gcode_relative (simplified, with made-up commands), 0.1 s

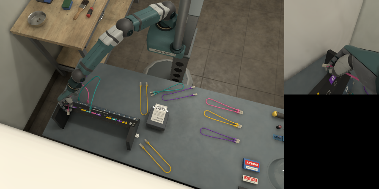R 449 744 1006, -22 55 -81, 93 37 -1, 1, tips 16 36 124, 16 58 126, 6 45 62. Base. Camera -131 929 2090, 16 -34 -93, -95 -31 -5

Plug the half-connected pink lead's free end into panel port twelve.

G91 G1 X-0.5 Y-0.3 Z-2.6 A0.4 B0.5 C-0.5 S0.2
